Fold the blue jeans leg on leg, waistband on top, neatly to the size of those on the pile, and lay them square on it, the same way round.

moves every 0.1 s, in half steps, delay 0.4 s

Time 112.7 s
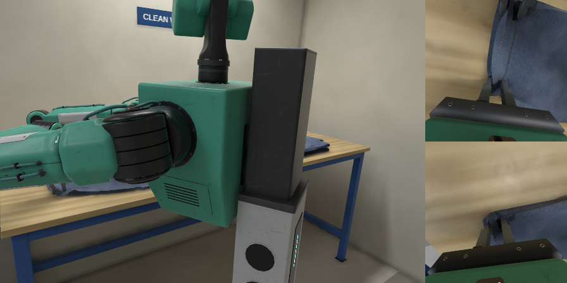C515 R354610512518598494582489557023e435548533 L375610480500598520582489557022e370554376

R504508503500500500493 L506510499499500498493
R504506503500500500493 L506510499499500498494
L504510500500500500495
L504508498500500500495
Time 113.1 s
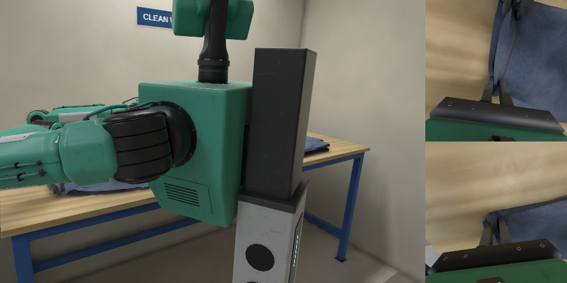C515 R354609512518598494582489557014e435548533 L375609480500598520582489557014e370554377

L504508498497500499495
R503506501
hold
hold
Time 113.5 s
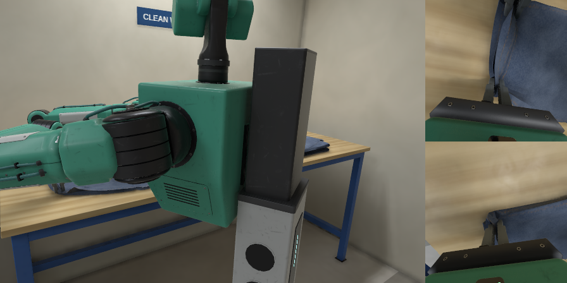C515 R355609512518598493581489557007e436548534 L375609481500598520582489557009e370554377

hold
hold
hold
hold
